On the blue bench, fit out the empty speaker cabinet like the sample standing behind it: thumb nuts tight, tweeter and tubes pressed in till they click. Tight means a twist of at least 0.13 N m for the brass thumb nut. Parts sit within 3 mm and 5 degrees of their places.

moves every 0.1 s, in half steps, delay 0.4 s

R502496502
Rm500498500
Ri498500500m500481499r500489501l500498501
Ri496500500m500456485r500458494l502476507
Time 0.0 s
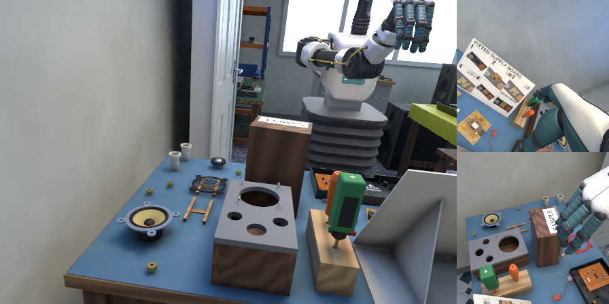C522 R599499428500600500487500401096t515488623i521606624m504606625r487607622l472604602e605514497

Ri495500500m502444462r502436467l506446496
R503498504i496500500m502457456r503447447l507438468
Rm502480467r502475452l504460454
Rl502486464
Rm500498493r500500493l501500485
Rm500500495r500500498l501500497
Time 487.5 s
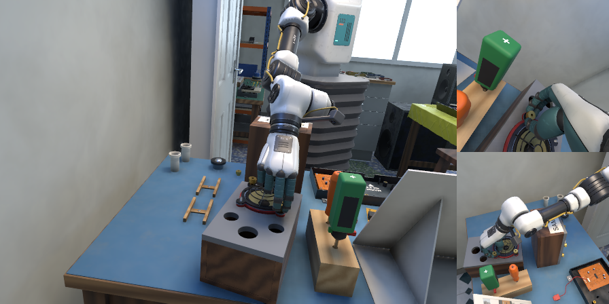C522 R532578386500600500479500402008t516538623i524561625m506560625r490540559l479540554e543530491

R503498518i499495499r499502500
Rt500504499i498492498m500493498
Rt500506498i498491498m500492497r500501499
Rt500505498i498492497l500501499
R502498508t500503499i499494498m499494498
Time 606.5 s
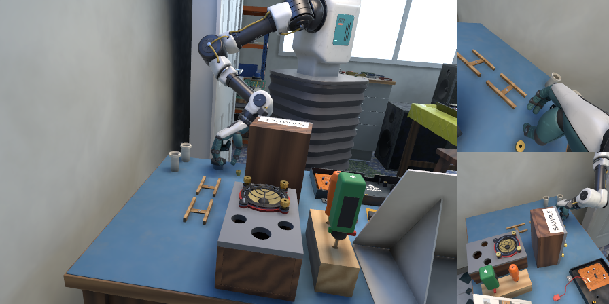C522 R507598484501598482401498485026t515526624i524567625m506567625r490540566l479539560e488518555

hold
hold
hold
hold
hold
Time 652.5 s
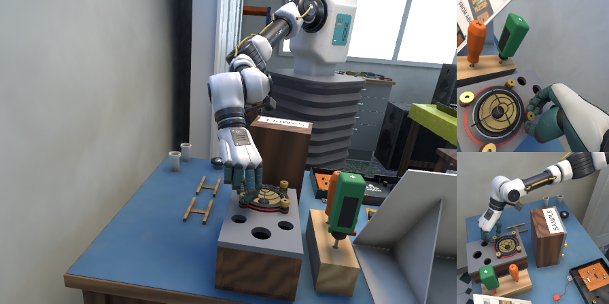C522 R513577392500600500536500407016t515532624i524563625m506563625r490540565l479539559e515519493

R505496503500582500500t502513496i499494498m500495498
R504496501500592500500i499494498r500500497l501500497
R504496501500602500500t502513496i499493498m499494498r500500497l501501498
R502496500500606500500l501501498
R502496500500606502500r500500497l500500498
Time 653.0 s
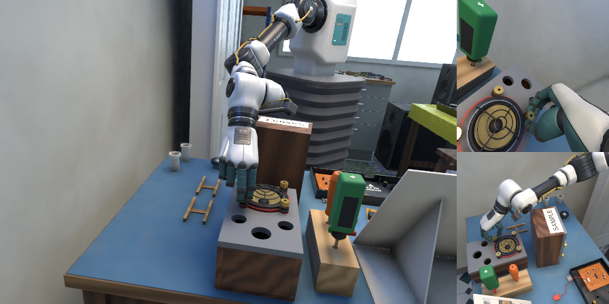C522 R513577392500600501489501401011t515535623i523561625m506561624r490540564l479539558e514524497

R502496502500594502500t503514496i499493498m500495498r500500497l500500498
R502496502500560502500l500500498
hold
Rt505514495m500494498r499501498l500501498
hold
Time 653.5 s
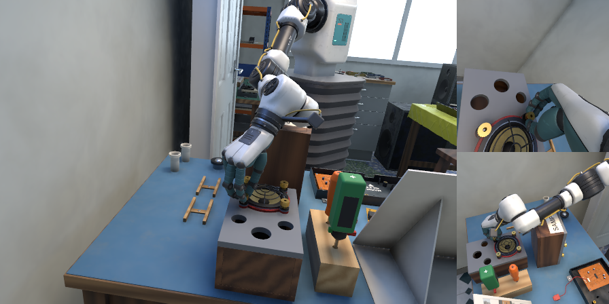C522 R514577392501600500419501441009t513536623i524559625m506560624r491540560l479540554e534530490

Rt505513496
Rt502506498i499497499m500498499
R501496504500496500500t499500500i500501500m500501500r501499501l500499501
R501496504500474500500t499498500i500502500m500503500
R499496504500438500500t500498500i500503500
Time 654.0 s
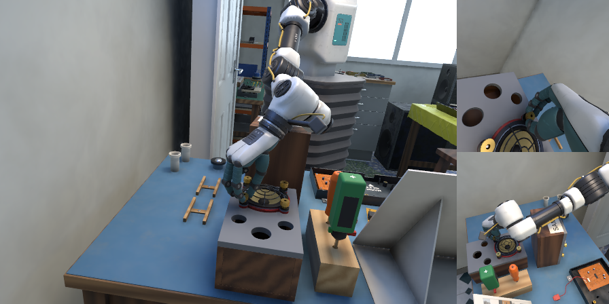C522 R514577392500600500410500457008t513536623i524559625m506560624r490541557l478541552e543527484

R499496504500408500500
R497496507500392500500i500501500
R499494506500392500500t501498500m500499500r499500502l501500502
R501494504500400498500i500501500m500500501r499500504l501499504
R502494502500408498500
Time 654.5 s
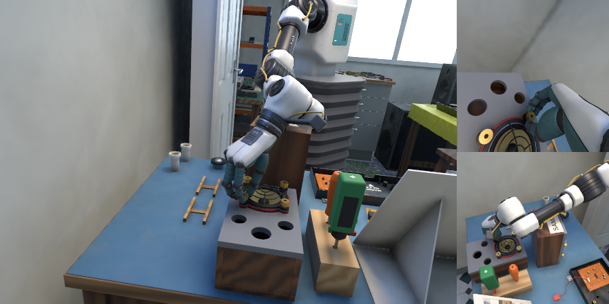C522 R514578392500600500423500436014t513533624i524561625m506563624r491540558l478540552e537530488

R500494502500418498500r500500502l500500502
R498494502498426498500r500500501
R498496502500430498500t501499500r500500502l500500501
R500496502500444500500t501499501m500501500l500500502
R504494501500468500500r500500502
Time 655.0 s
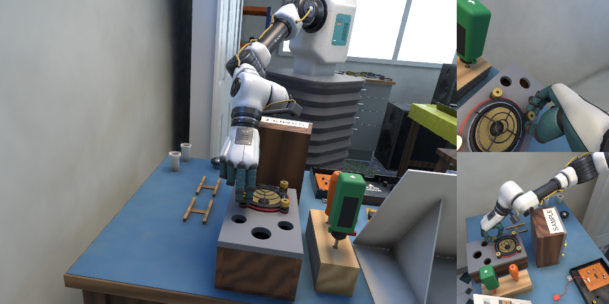C522 R513578392500600501495501400017t514531624i524563625m506563625r490540561l479539556e516525497

Rr500500502l500500502
R501496506
R501496506r500500502
Rt501504500i500496501m500496500l500500501
R503496506498502500500t501505499i499499500m500498499
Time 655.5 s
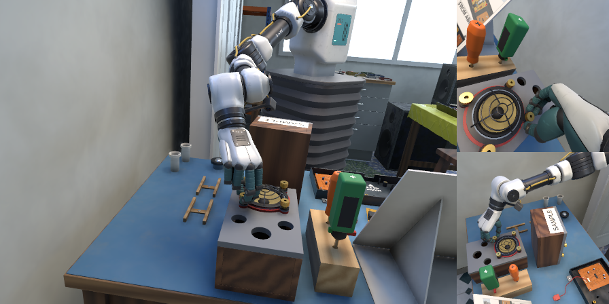C522 R513577391500600500537500407018t514530624i524563625m506564625r490540564l479540558e516519492

R503496506500508500500t501503500i500497500m500496500
R501496506500528500500t501506498i499497499m500497499r500501500
R503494504500550500500t501512496i499494498m500494498r500500497l501500498
R503496506500564500500t501515495i499493498m500494497
R503496504500574500500r500500497l501500497
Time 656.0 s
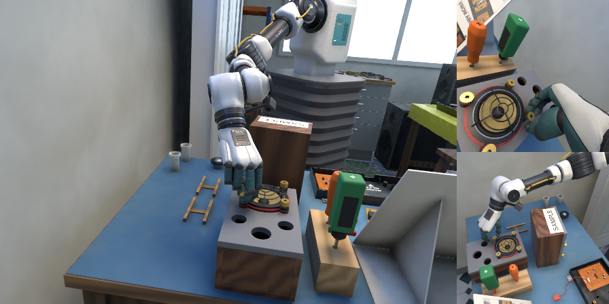C522 R513578392500600500536500407013t515533624i524561625m506561625r490540566l478539560e516519493

R503494504500582500500i499493498m500494497r500500497l501500497
R505494503498592500500t502509497i499494498m500495498r500500497
R504496501498602502500t502510497r500500497l500500498
R502496502500608502500m500494498r500500497l500500498
R502494502500606500500i498494498l500500498
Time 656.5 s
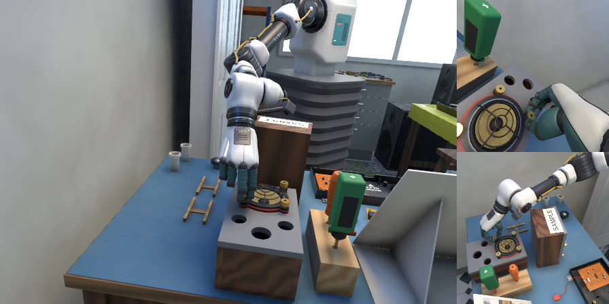C522 R513578392500600501492501400009t515536624i524560625m506560625r490540563l479539557e514523497

R502494502500596500500m500495498r500501497l500501498
R502494502500566502500t501509497i498495498m500496498l500501498
R503494504500532502500
Rt501508498i499496499r499501499l500501499
R501494504500500500500t502507498m500497499l500501499
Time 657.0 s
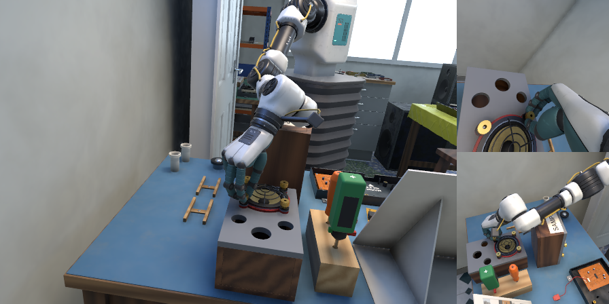C522 R514578392501600500421500439009t515536624i524560625m506559625r490540559l479540554e532531491

R501494504t502508497m500496498r500501499
Rr500502499
Rt501504499i500497499m500498499r500501500
R501494504500496500500t500500501i500499500m500499500r500499500
R501494504500480500500t500498500i500502500m500502500
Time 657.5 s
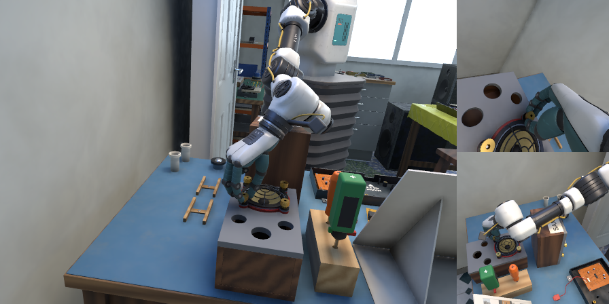C522 R514578392500600500410500457010t515536624i523561625m506560625r490541557l478541552e543528484

R499496504500446500500t500497500i500504500m500503500
R499496504498414500500
R499496506500394500500i500501500
R499496506500392498500t500498500r500500504l501499504
R499496504500398498500t500497500r500499506l500499504
R499496504500406498500l500499505
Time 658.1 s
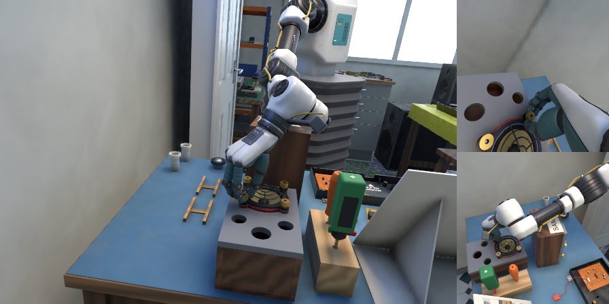C522 R514577392500600501417500445014t515534624i524562625m506562625r490541556l478542551e538529487

R500496502500416500500r500500505l500499504
R500494502498424500500l501499504
R500494502500430498500r500500502l500500501
R498494502500440498500r500500501l500500501
R502496502500464498500r500500501
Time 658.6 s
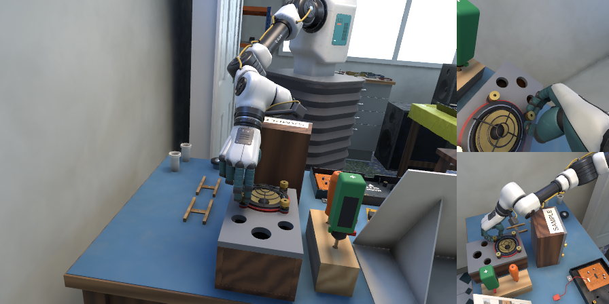C522 R513578392500600501485501401018t515530624i524564625m506563625r490540562l478540555e516525497

hold
hold
Rr500500501l501499501
hold
hold
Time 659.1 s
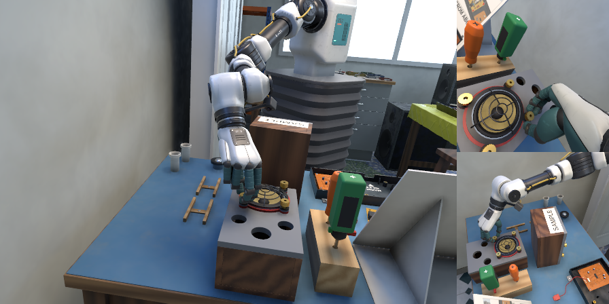C522 R513577392500600500536500407019t515530624i524564625m506564625r490540565l478540558e515519493

hold
R503498506
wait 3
R501494504500502500500t500504500i500496500m500496500
R500494502500508500500
R501496504500528502500
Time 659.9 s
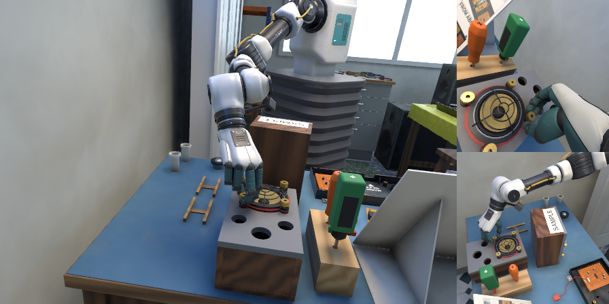C522 R513578392500600500537500407019t515530624i524564625m506564625r490540566l479539560e515519493

R503496504500550502500t500500499m500500499
R503496506498564500500t500505499i499497499m500498499r500501498l500501498
R503496504498574500500t501509497i499495498m500496498r500500497l500500497
R503496504500582500500t501511497i499494498m499494498l501500497
R505496503500590500500i499493498m499493497r500500497l501500497
R502496502500602500500t501508498i499494498r500500497
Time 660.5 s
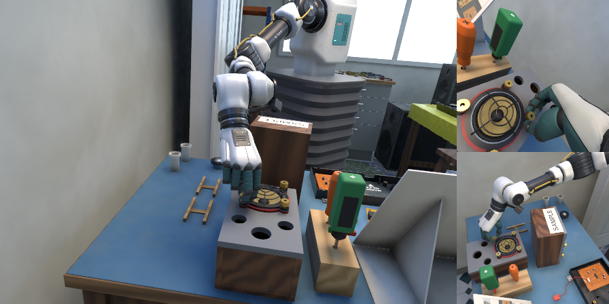C522 R513578392500600501521501402013t515533624i524561626m506561625r490540566l479539560e514521495

R502496502500608500500t502509498l500500498
R502496502500606502500t502511497i498493498m500494498r499500497l500500498
R502496502500598502500t503513496m500493498l500500498
R503494504500566502500i499494498r500501497l500501498
Rt502511496l500501498
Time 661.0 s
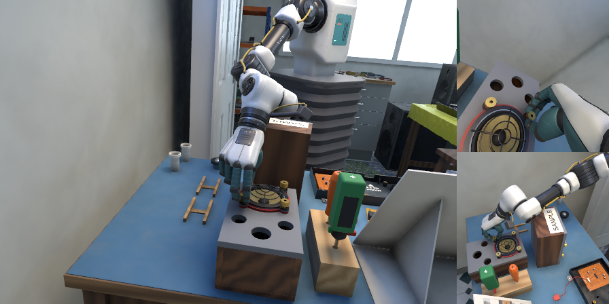C522 R513578392501600500455501411009t514535623i524559625m506560624r491540562l479539556e522529496

R501496504t502508497i499494498m500495498r500501498
Rt501506498i499495498m500496498l500501499
Rt501506499i499496499m500497499r499501499l500501499
Rt501504499i499498499m500498499r500501500
R503496504500498500500t500501500i500499500m500499500r500500501l500499500
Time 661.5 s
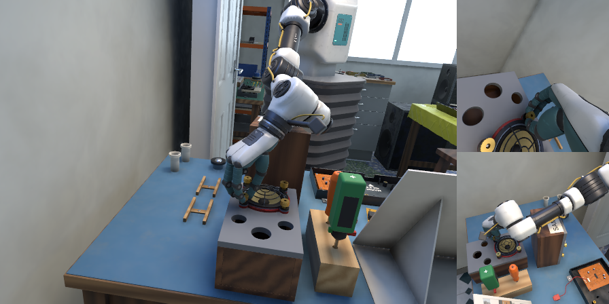C522 R514578392500600500410501457007t515537623i524559625m506559625r490541558l479540553e543527484

R501496504500480500500t500498500i500502500m500502500
R501496504498446500500t500497500i500503500m500503500r500499500
R499496504498414500500i500504500r500499501l501500502
R499496504500396500500t500497500m501503500r500499504l501499504
R499496504500392500500t500497501i499502500r500499506l501499505
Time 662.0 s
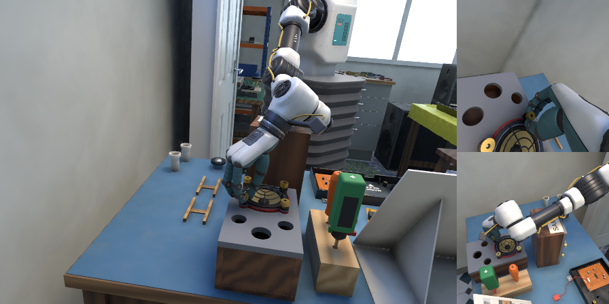C522 R514578392500600500410500456010t515535624i524560625m506560625r490541557l478541552e543527484

R501498504500398500500t500497501r500500505l501499505
R501498504500406498500r500500504
R500496502500416498500l500500503
R498496502500426498500
R498494502498430500500
